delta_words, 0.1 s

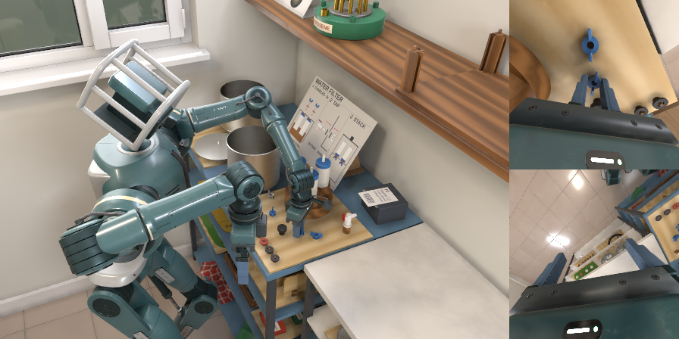R -19 758 717, 0 100 0, 6 0 100, 110. L 146 1081 1140, 1 100 1, -48 1 -88, 23. Base. Camera 1108, 0 59 81, 100 0 0

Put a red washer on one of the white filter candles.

R right 0 L left 1 down 5 near 2 tipaway 0 close 11 B500500500
